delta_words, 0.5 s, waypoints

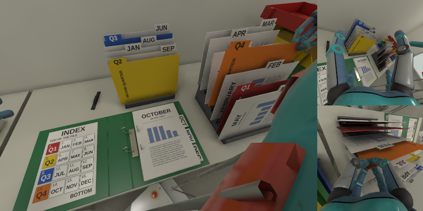R 465 199 405, -48 83 -28, -78 -26 57, 0, tips 0 -6 122, 6 0 123, 0 7 122, -6 0 123. L -310 140 154, 52 18 84, 9 -98 16, 126, tips 0 73 123, 73 0 123, 0 -73 123, -73 0 123. Base. Head -40 52. Camera 1215, 0 79 62, 100 0 0

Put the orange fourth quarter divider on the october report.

R left 178 up 12 near 50 tipleft 2 open 1t500528476i463500459m500462460r539500458 L right 0
